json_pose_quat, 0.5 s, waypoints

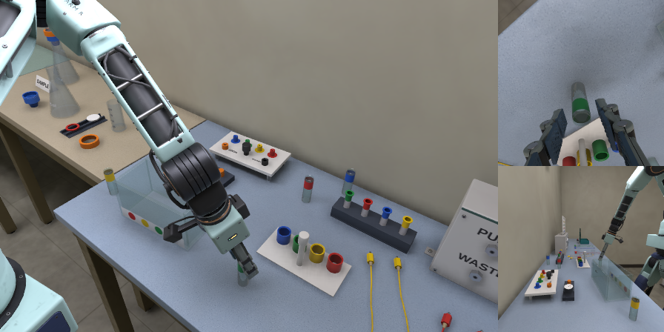R 384 -208 840, 28 -16 -95, 50 87 0, 45. Base. Camera -23 -432 1443, 70 37 -62, 48 -88 2
{"arm": {"position": [0.384, -0.208, 0.840], "rotation": [0.158, 0.253, 0.954, -0.042], "gripper": 0.045}, "base": [0.000, 0.000, 0.000]}

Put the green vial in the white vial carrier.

{"arm": {"position": [0.384, -0.209, 0.841], "gripper": 0.018}}
